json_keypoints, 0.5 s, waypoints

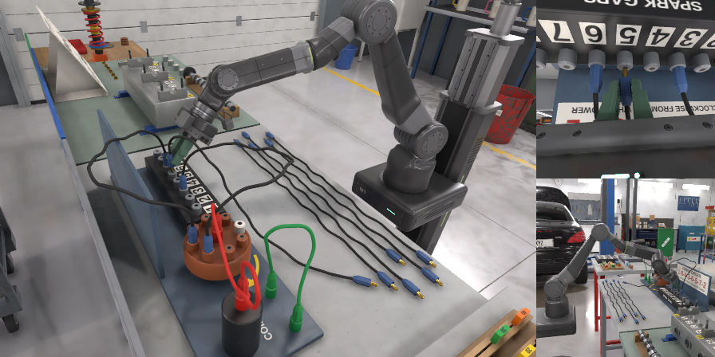R 782 -179 108, 65 10 -75, -17 98 -2, 14. Base. Camera 1021 575 590, -47 -68 -57, -84 53 6
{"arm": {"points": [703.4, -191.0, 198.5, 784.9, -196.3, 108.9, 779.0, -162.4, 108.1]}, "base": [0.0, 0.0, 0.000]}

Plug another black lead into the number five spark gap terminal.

{"arm": {"points": [703.7, -191.2, 176.5, 783.1, -189.2, 85.9, 779.5, -169.2, 85.5]}, "base": [0.3, -0.7, 0.000]}
